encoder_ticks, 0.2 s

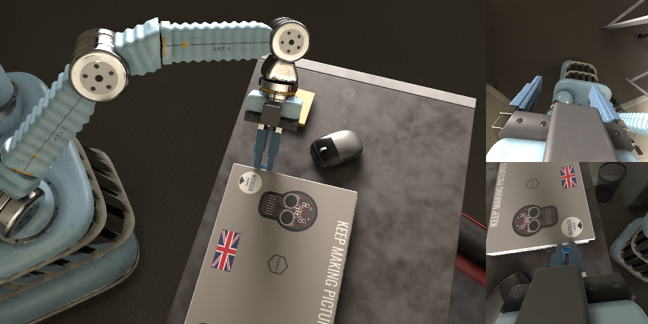R joints -30 51 -63 59 -17 100 109, 528 -379 21, -45 -55 -71, -77 63 0, 13. L joints -24 12 1 62 -20 114 18, 425 203 214, 0 0 -100, 0 -100 0, 94. Torso joints 255. Camera 278 -805 959, 20 42 -89, 90 -44 0
1710,2633,1336,2719,1851,3181,3290,13,1776,2181,2060,2748,1818,3346,2251,94,255

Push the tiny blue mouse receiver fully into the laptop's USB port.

1712,2637,1336,2716,1848,3183,3290,28,1776,2181,2060,2748,1818,3346,2251,94,255
